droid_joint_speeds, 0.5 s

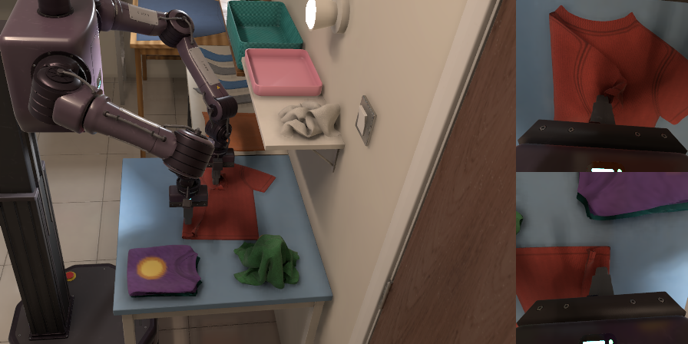R joints 74 20 -120 95 -56 -19 74, 363 -70 42, 0 0 -100, -100 1 0, 0. L joints 71 24 -114 76 -54 -9 52, 464 135 20, 0 -1 -100, 100 0 0, 0. Torso joints 831. Base. Camera 301 -1248 1203, 17 76 -63, 99 -14 9

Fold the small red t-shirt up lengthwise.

[0.00, 0.00, 0.00, 0.00, 0.00, 0.00, 0.00, 1.00, 0.10, 0.15, -0.05, 0.28, 0.08, -0.18, 0.07, 1.00, 0.000, 0.000, 0.000, 0.000]
